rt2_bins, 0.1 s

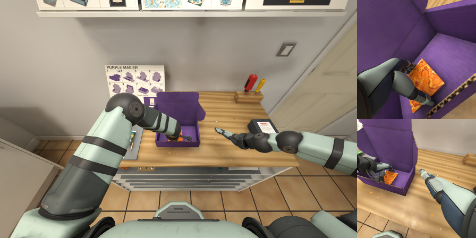R 416 -184 996, -11 66 -74, 96 -10 -24, 23, tips 47 87 62, 22 120 81, 4 126 89, -15 121 82. L 540 15 869, 1 0 -100, -100 0 -1, 81, tips 13 11 103, 17 -89 104, 3 -88 105, -10 -88 102. Base. Head 0 50. Camera 131 -2 1521, 64 0 -77, 0 -100 0

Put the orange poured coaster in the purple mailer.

0 128 128 128 128 128 128 181 128 128 128 128 128 128 128 128 128 128 128 128 128 128 127 128 128 128 28 128 128 128 128 128 128 128 128 128 128 128 128 128 128 128 128 128
